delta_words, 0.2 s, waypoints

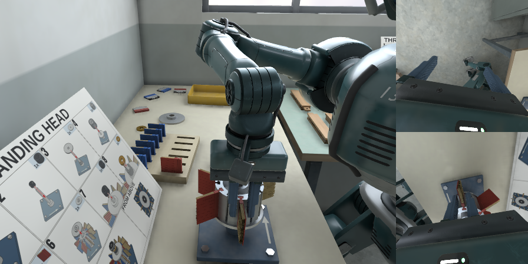R 76 331 367, 0 100 1, -100 0 4, 19. L 488 275 -75, 1 100 0, -90 1 43, 110. Base. Camera 449, 0 45 89, 100 0 0

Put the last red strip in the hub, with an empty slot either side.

R up 6 L right 0 B500500500
